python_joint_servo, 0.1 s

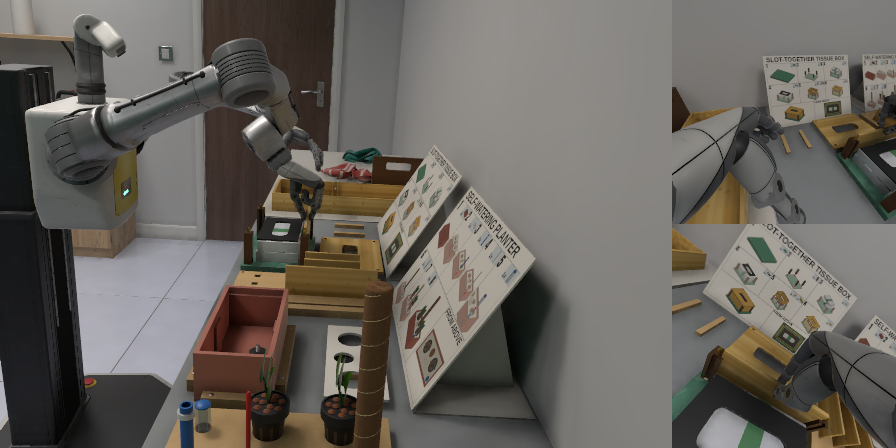R joints 112 43 -99 111 -112 72 -75, 574 -33 116, 6 -2 -100, 99 -13 6, 0, tips 17 42 134, 18 57 135, 7 49 68, -11 47 60. L joints 52 98 -57 109 -55 35 -166, 554 301 176, -6 -58 -81, -99 12 -1, 104, tips 8 13 132, 25 -114 134, 7 -114 134, -11 -116 130. Torso joints 572. Base. Camera 492 -1413 539, 11 95 -30, 99 -9 5
right.servo_j([1.958, 0.751, -1.729, 1.933, -1.951, 1.263, -1.316])
right.gripper.move(0.000)
right.move_thumb(0.017, 0.042, 0.134)
right.move_index(0.018, 0.057, 0.135)
right.move_middle(0.007, 0.049, 0.068)
right.move_ring(-0.011, 0.047, 0.060)
left.servo_j([0.911, 1.709, -1.000, 1.897, -0.961, 0.604, -2.889])
left.gripper.move(0.104)
left.move_thumb(0.008, 0.013, 0.132)
left.move_index(0.025, -0.114, 0.134)
left.move_middle(0.007, -0.114, 0.134)
left.move_ring(-0.011, -0.116, 0.130)
torso.move(0.572)
base.move(0.000, 0.000, 0.000)

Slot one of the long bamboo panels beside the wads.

right.servo_j([1.939, 0.737, -1.737, 1.935, -1.978, 1.261, -1.294])
right.gripper.move(0.001)
right.move_thumb(0.018, 0.070, 0.121)
right.move_index(0.024, 0.028, 0.119)
right.move_middle(0.007, 0.048, 0.068)
right.move_ring(-0.011, 0.046, 0.061)
left.servo_j([0.910, 1.710, -1.000, 1.897, -0.960, 0.604, -2.890])
left.move_thumb(0.009, 0.013, 0.132)
left.move_middle(0.007, -0.115, 0.134)
